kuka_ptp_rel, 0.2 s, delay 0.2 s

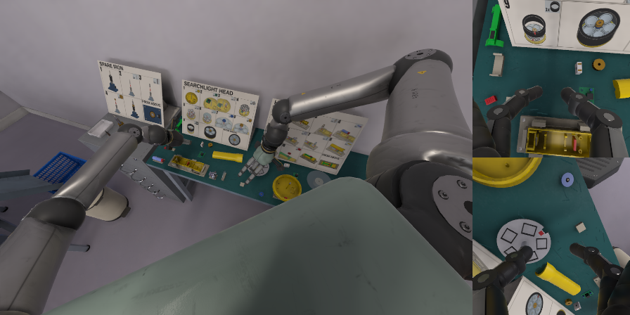R joints 95 60 -124 122 -56 -10 39, 399 -262 111, 2 13 -99, -32 94 12, 48, tips 0 -34 144, 23 102 129, 0 32 146, -23 102 129. L joints 53 20 -62 71 -49 -32 156, 698 18 103, 45 -34 -83, -66 -75 -5, 23, tips 0 22 145, 23 -103 129, 0 -19 147, -23 -103 129. Torso joints 815. Base. Head -23 57. Camera 120 -29 747, 49 -21 -84, -39 -92 0

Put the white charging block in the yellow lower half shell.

R: PTP_REL {A1 -0.27, A2 -0.16, A3 -0.07, A4 -0.17, A5 0.24, A6 -0.18, A7 -0.07}
R: GRIP(48.6)
L: PTP_REL {A1 -1.19, A2 -3.78, A3 -2.42, A4 -4.02, A5 7.60, A6 0.64, A7 -2.61}
L: GRIP(22.6)
SET_torso({t1 2.0})
